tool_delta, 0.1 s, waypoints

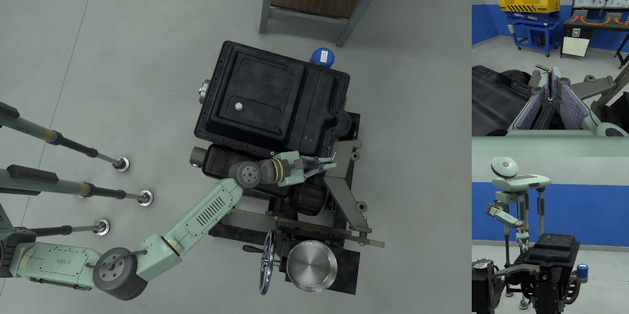R 249 867 129, 93 32 16, 17 1 -99, 4. Camera 1885, 0 99 17, 100 0 0

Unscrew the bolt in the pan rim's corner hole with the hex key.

R502500499516501494496
